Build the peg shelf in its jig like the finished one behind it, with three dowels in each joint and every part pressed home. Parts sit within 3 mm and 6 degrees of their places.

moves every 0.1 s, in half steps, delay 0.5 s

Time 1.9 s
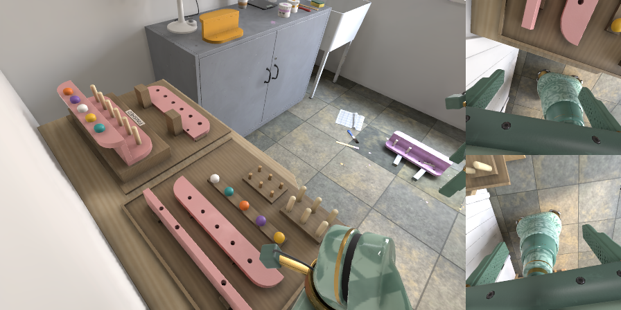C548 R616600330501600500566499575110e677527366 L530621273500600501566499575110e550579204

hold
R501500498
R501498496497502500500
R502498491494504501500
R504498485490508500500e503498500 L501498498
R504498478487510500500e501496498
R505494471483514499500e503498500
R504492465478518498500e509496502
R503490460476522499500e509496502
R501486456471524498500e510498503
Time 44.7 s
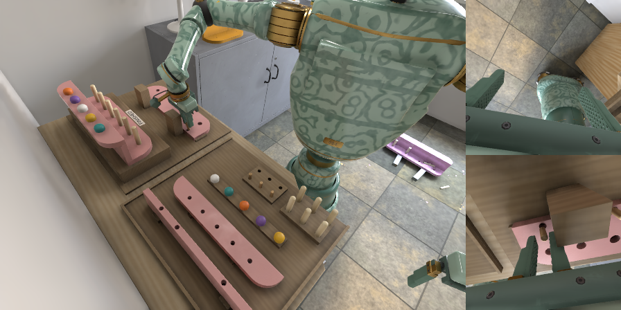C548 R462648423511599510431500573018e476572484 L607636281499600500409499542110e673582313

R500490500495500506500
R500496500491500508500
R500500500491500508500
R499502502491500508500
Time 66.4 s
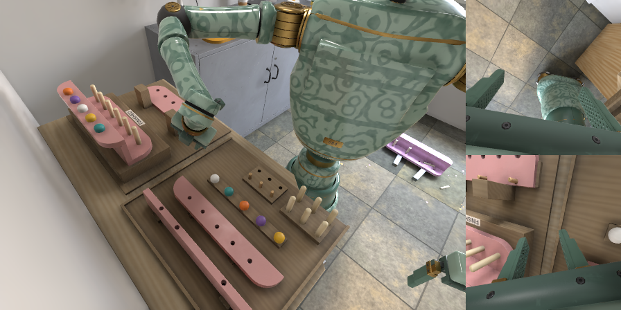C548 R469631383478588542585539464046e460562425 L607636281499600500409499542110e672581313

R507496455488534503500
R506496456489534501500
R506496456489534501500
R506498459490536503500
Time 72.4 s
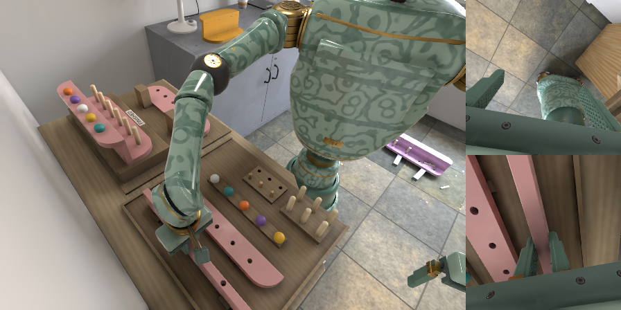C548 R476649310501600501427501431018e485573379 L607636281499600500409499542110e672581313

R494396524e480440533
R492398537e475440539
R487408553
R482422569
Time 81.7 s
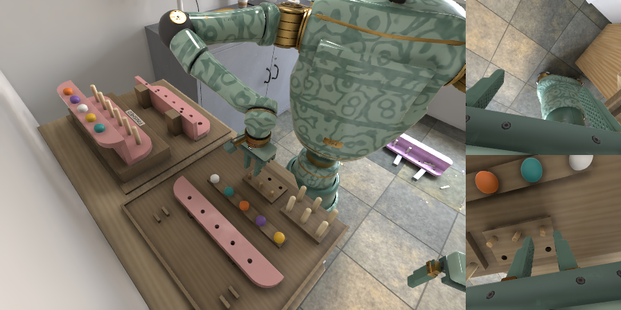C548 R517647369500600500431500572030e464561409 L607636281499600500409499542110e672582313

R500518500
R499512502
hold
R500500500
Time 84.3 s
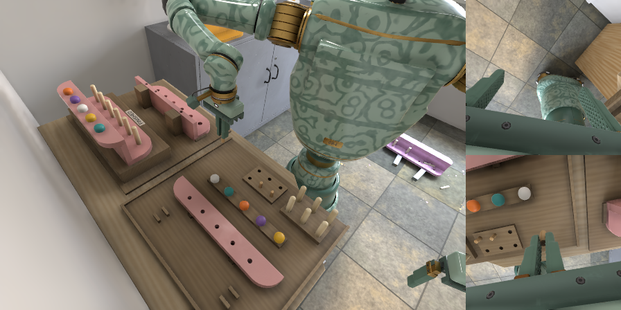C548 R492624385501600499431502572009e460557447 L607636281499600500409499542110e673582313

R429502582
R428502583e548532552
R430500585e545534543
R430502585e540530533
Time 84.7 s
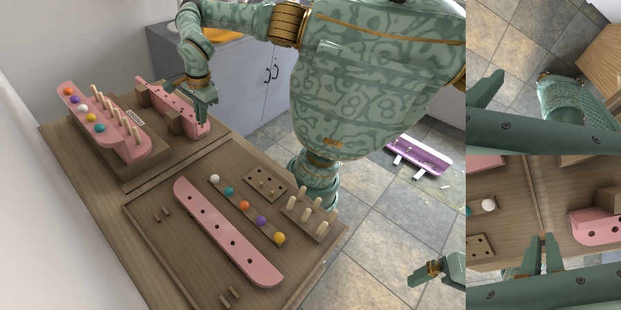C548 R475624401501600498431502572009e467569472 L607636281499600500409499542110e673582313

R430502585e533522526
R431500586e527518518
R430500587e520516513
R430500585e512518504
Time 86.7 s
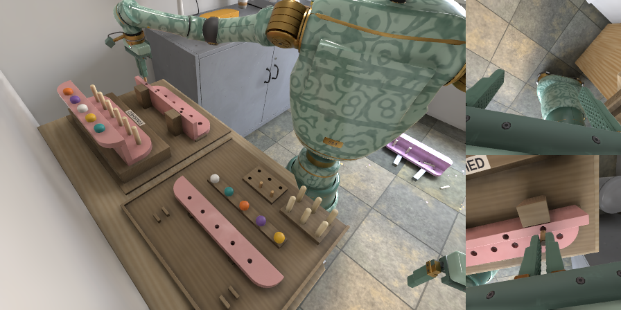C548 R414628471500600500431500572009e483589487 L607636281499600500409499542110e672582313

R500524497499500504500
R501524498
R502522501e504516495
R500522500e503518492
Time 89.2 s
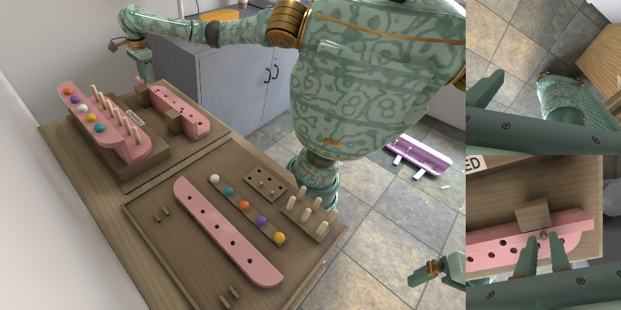C548 R414632471498600499431499572019e484592487 L607636281499600500409499542110e673582313

R502510501
R500518500e502514494
R500522500e503518492
R502528501
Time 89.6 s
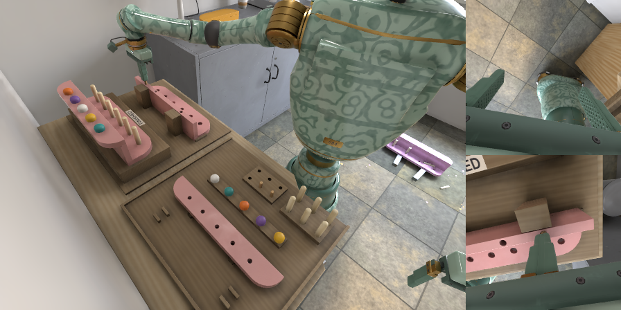C548 R414632471498600499431499572000e484592487 L607636281499600500409499542110e672582313

R502530501
hold
hold
R500508503
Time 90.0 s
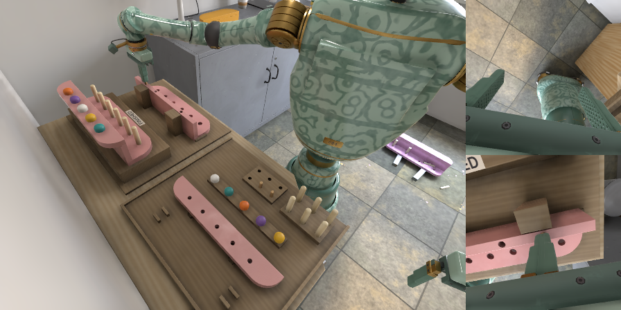C548 R414634471498600499431499572000e484593487 L607636281499600500409499542110e672582313

R502492501500500497528
R501476498
R506466495e498488503
R519472482e505496506
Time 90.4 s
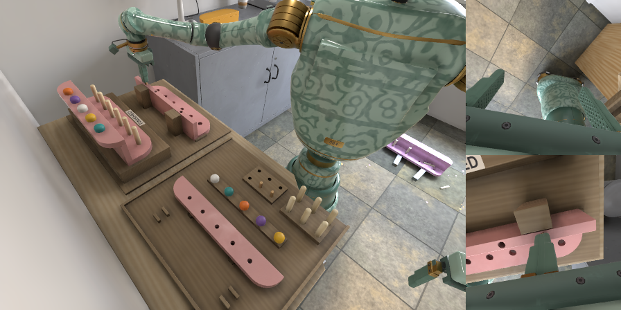C548 R414634471497600499431498572000e484594486 L608636281499600500409499542110e672582313

R530482465
R546490447
R559492434e518492522
R566494425e515494517
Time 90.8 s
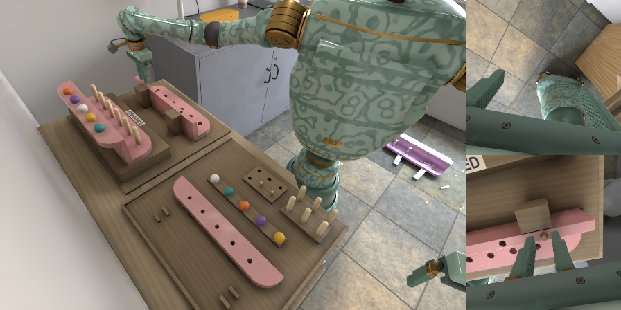C548 R414632471498600499431499572028e484592487 L607636281499600500409499542110e672582313

R568498421e510492513
R570500420e504488508
R570500420e498486503
R571500418e490484497
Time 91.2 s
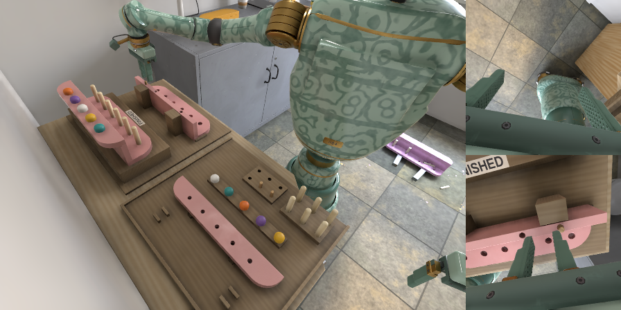C548 R420628463498600499431499572028e487591490 L607636281499600500409499542110e672582313

R570500420e482482491
R568498419e474478485
R571500418e467476477
R570500420e462474471
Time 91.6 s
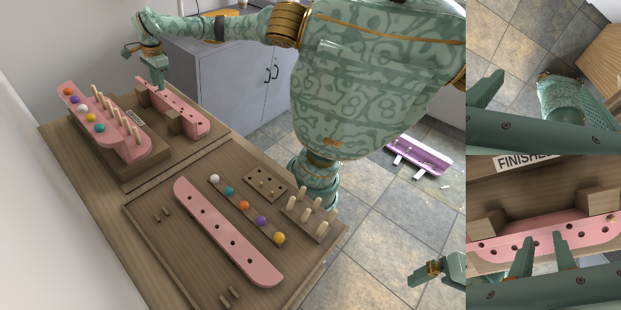C548 R433627449497600500431499572028e489589494 L607636281499600500409499542110e672582313

R571498418e455470460
R571498418500500497500e448466450
R572500419e445460440
R571500421e444446432
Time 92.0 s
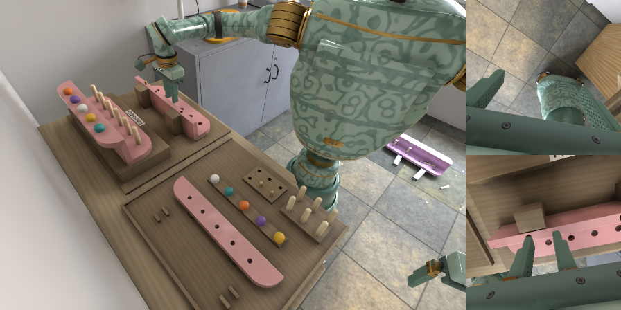C548 R450627429498600500431499572028e486585492 L607636281499600500409499542110e672582313

R573498422
R577498423
R577498423
R577498423
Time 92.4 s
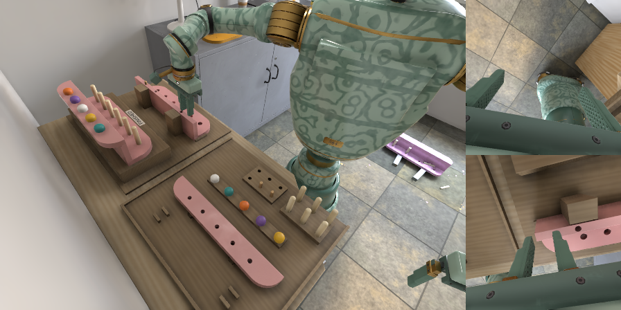C548 R465627412498600500431499572028e476578484 L607636281499600500409499542110e672582313

R577498426497500498500
R582500430
R585500432e505460370
R586504435e516466368
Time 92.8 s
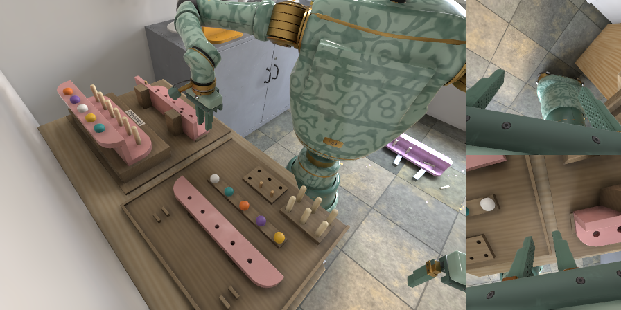C548 R481627395499600500431499572028e464566465 L607636281499600500409499542110e672582313

R586512438500500497500e525480376
R581532444e532500383 Le501502498
R571554451
R550566465
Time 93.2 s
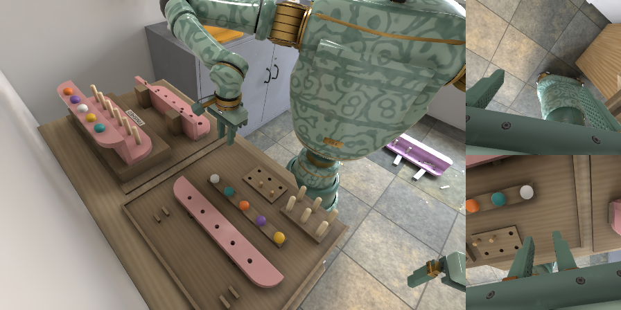C548 R498627380499600500431499572028e459556438 L607636281499600500409499542110e672582313

R530570480
R513558490
R505540496
R501522498
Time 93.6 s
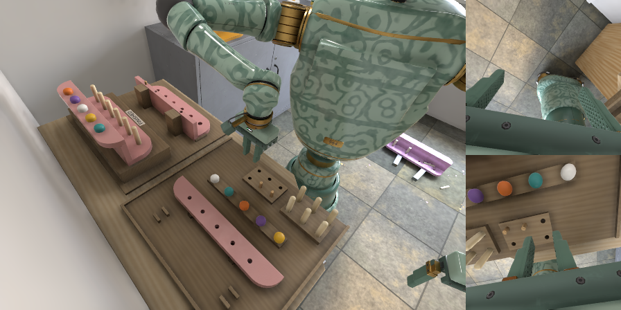C548 R517631367500600501431499572028e465551410 L607636281499600500409499542110e672582313

hold
hold
hold
R500510500
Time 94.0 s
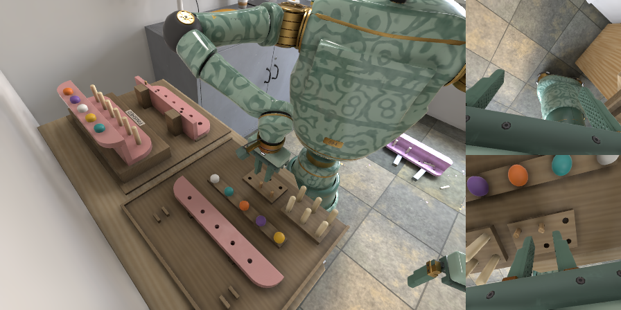C548 R524645361500600501431500572028e469559398 L607636281499600500409499542110e672581313

R501520498
R501522498
R500518500
R499510502
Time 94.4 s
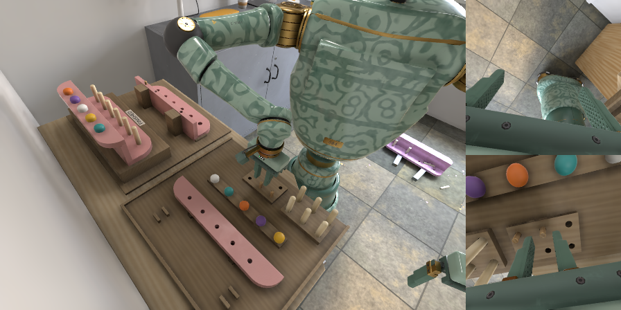C548 R524648361500600500431500572028e469561398 L607636281499600500409499542110e673581313

R500504500
hold
hold
R500500500500500500472
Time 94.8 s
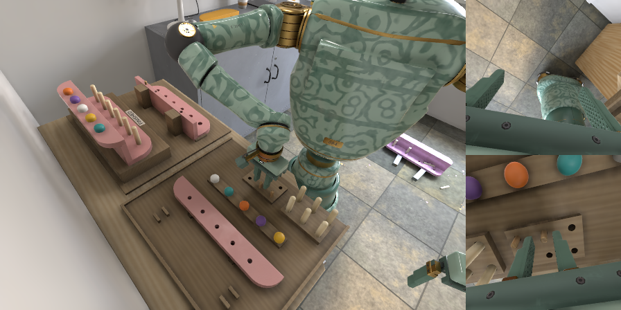C548 R524651361500600500431500572028e470563397 L607636281499600500409499542110e673581313

hold
hold
hold
hold
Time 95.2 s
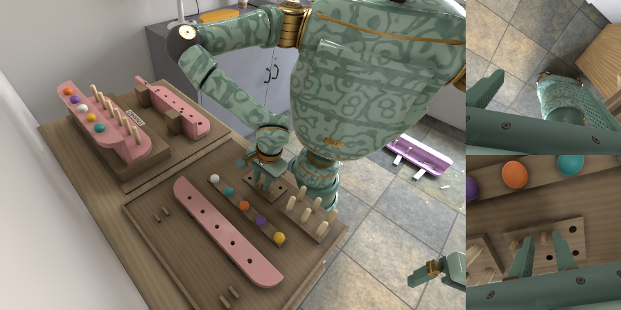C548 R524653361500600500431500572028e470565397 L607636281499600500409499542110e673581313

hold
R500478503
R500456503
R496434505
R488418509
R473412522
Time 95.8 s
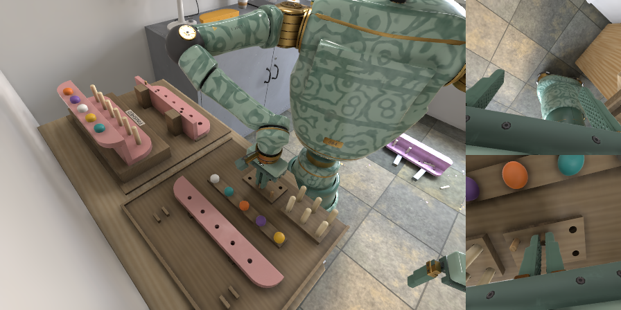C548 R524653361500600500431500572009e470565396 L607636281499600500409499542110e673581313

R456416534
R436436547
R422458556
R415480561
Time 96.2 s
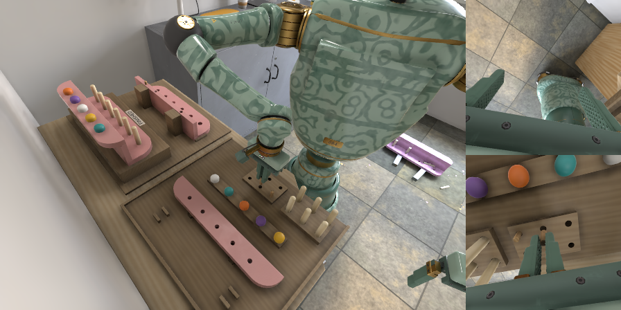C548 R524644361500600500431501572009e469559399 L607636281499600500409499542110e673581313

R413494564
R413500570
R415500574
R419502579
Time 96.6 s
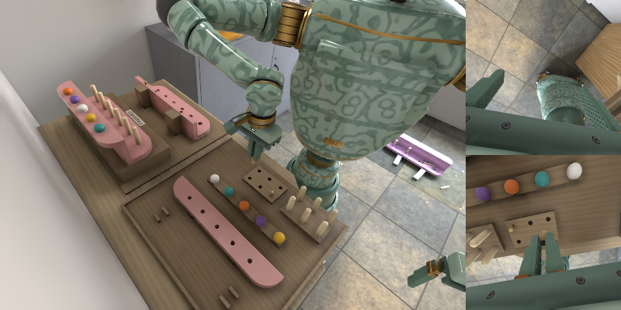C548 R514627368501600499431501572009e463549415 L607636281499600500409499542110e672581313

R420502580
R423502580
R425502581
R425502584e553556582
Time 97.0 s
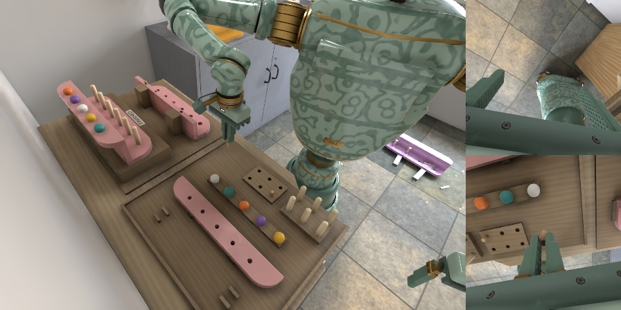C548 R496624381501600499431501572009e460556443 L607636281499600500409499542110e673581313

R426500587e554554567
R428502586e551542555
R428502586e547532547
R428500586e543528539
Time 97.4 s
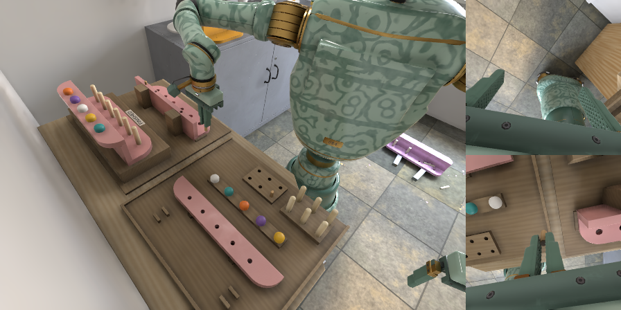C548 R478624397501600499431502572009e466568470 L607636281499600500409499542110e673581313

R430502587e538526529
R429502589e531522522
R430502587e521520512
R430504587e515518507
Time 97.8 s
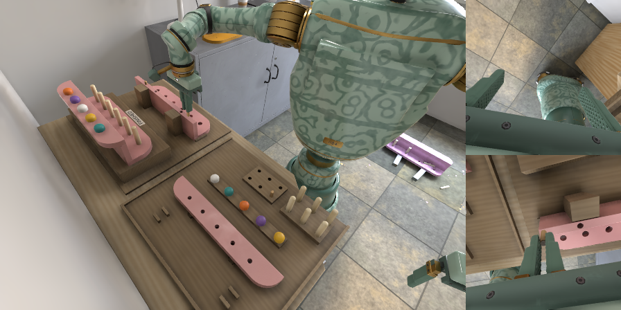C548 R462624415501600499431501572009e478579486 L607636281499600500409499542110e673581313

R431506586e507514501
R438508581e504518495
R446510570e497516490
R461514551e497516490
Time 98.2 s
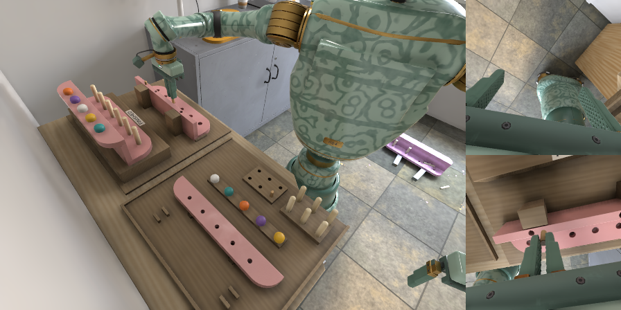C548 R447624433501600499431501572009e486585492 L607636281499600500409499542110e673581313

R474516533e497516490
R487510517
hold
hold
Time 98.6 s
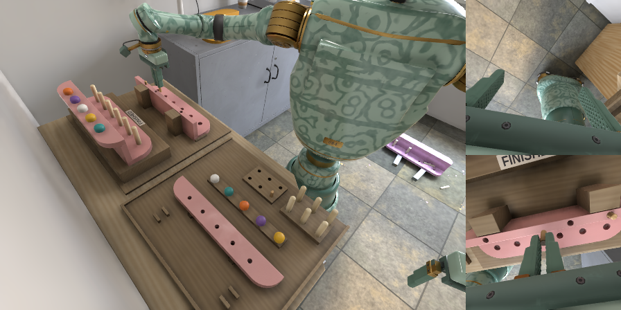C548 R432625451501600499431501572009e489589493 L607636281499600500409499542110e673581313

hold
R500512500
R500524500
R500526500
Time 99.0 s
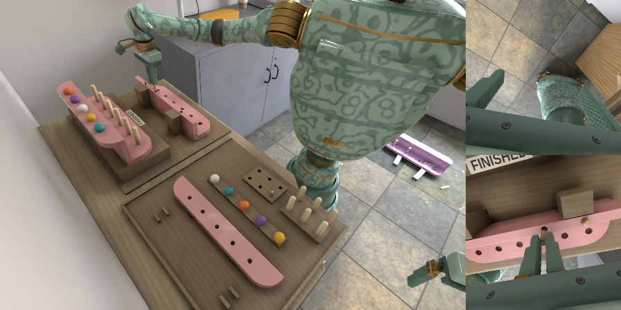C548 R426628458500600499431501572009e488592491 L607636281499600500409499542110e673581313

R501522498
R502524501
R500524500e505522491
R500524500
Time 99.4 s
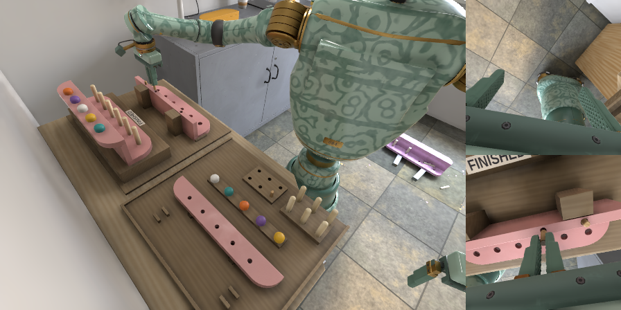C548 R426630458500600500431500572009e488593491 L607636281499600500409499542110e673581313

R500520500
R502520501
hold
hold
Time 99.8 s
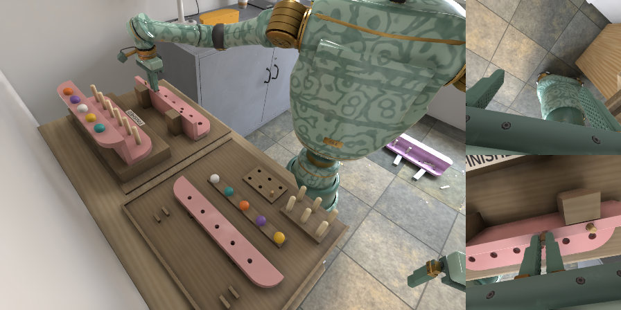C548 R426635458500600500431500572009e489596490 L607636281499600500409499542110e673581313

R502510501
R502504501500500497510
R500502500
hold
hold
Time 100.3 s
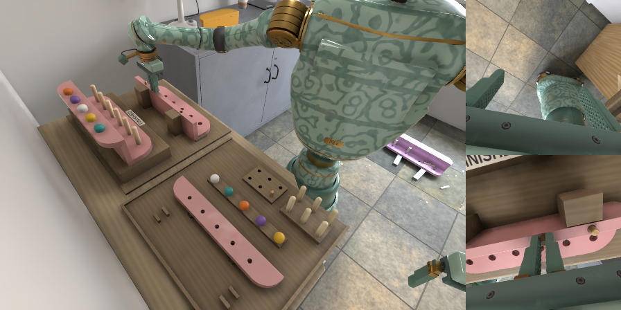C548 R426636458499600500431499572009e490598489 L608636281499600500409499542110e672581313

R502494501
R502484501
R500474500e495486504
R500480500e494490501
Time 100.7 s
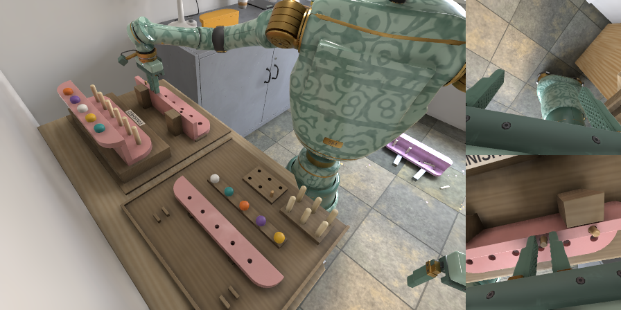C548 R426637458500600500431500572019e490597489 L607636281499600500409499542110e673581313

R500490500e497496500
hold
hold
hold
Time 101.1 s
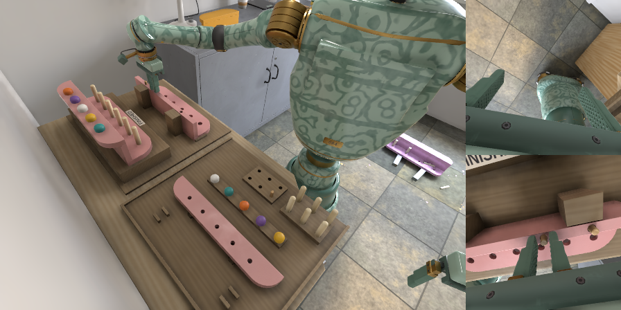C548 R426635458500600500431500572019e489596490 L607636281499600500409499542110e673581313

R502500501500500500482
hold
hold
hold
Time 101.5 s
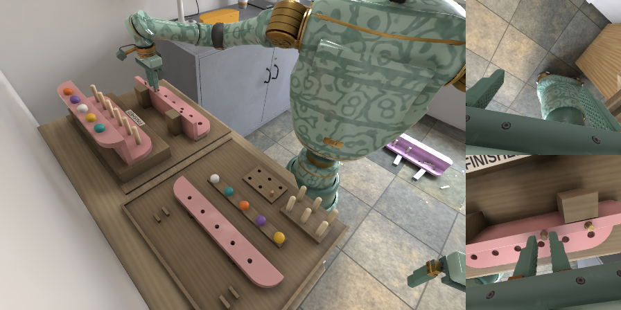C548 R426632458500600500431500572019e489595490 L607636281499600500409499542110e673581313

R500504500
R502514501
R502522501
R502526501
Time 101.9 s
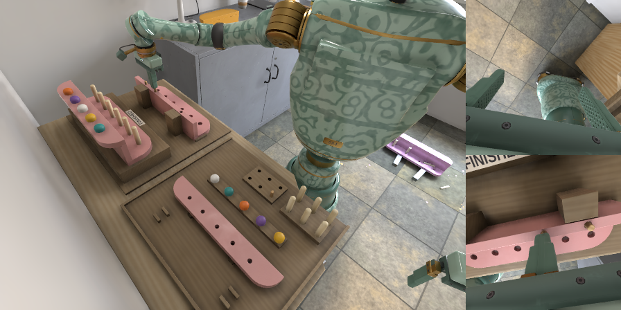C548 R426633458500600500431500572000e489595490 L607636281499600500409499542110e673581313

R500530503
R500530503
hold
hold
R502510504e504508498
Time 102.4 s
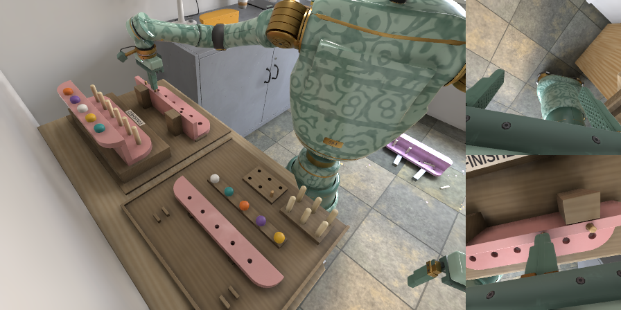C548 R426634458500600500430500572000e489596490 L607636281499600500409499542110e672581313

R502492504500502497528e500496503
R502476501e498486506
R506466495
R519472479
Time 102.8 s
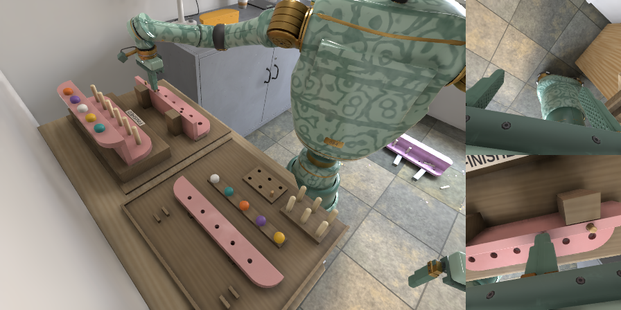C548 R426634458499600500430499572000e489596490 L608636281499600500409499542110e672581313

R532484462
R547490443e504490508
R559492430e501490506
R566494422e496484505
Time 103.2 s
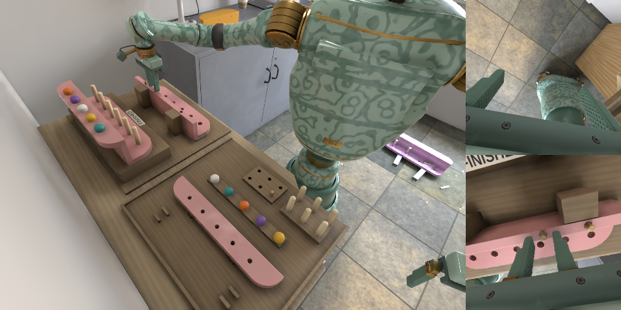C548 R426632458500600500431500572028e489595490 L607636281499600500409499542110e672582313

R568498419e488482499
R569500417e482484491
R570500415e474480485
R572498417e466474476
